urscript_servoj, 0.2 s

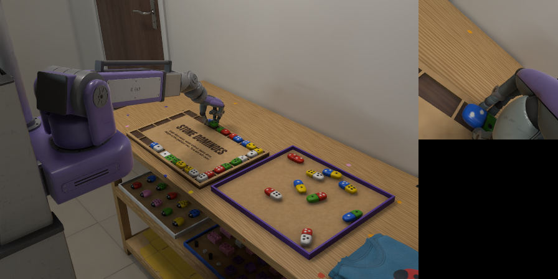R joints -26 71 91 -25 -39 41, 647 250 38, 0 0 -100, 100 -1 0, 24, tips 15 27 122, 24 66 123, 6 66 123, -8 29 65, -16 31 56. Torso joints 688. Base. Camera -303 -1089 883, 50 72 -49, 80 -60 -6
servoj([-0.4503, 1.2344, 0.091, -0.4317, -0.6883, 0.7190])
rq_move(189)
set_thumb([0.015, 0.027, 0.122])
set_index([0.024, 0.066, 0.123])
set_middle([0.006, 0.066, 0.123])
set_ring([-0.008, 0.029, 0.065])
set_little([-0.016, 0.031, 0.056])
set_torso([0.688])
set_base([0.000, 0.000, 0.0000])

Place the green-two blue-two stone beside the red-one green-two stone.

servoj([-0.4497, 1.2292, 0.092, -0.4342, -0.6831, 0.7218])
rq_move(229)
set_thumb([0.016, 0.039, 0.118])
set_index([0.023, 0.058, 0.121])
set_middle([0.006, 0.061, 0.121])
set_ring([-0.008, 0.029, 0.064])
set_little([-0.016, 0.031, 0.057])
